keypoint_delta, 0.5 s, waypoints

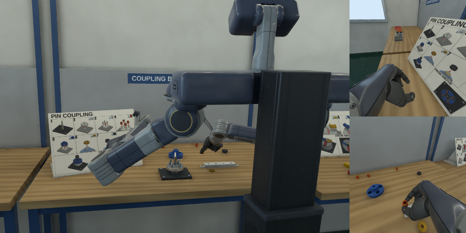R 155 457 1409, -49 81 33, 52 -4 85, 4, tips 15 34 124, 15 61 125, 6 45 63, -10 43 56, -22 42 51. L -250 436 1245, -19 81 55, 94 0 33, 15, tips 15 -26 125, 15 -68 125, 7 -44 74, -10 -40 65, -21 -39 59. Base. Camera 548, 1 20 98, 100 -3 0

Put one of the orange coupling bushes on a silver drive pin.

R410479410495499486486500480t501508498i502492497m500500500r500501500l501499501 L500500500504500501496500498t500500500i500499500m500500499r500500500l501500499 B500500500
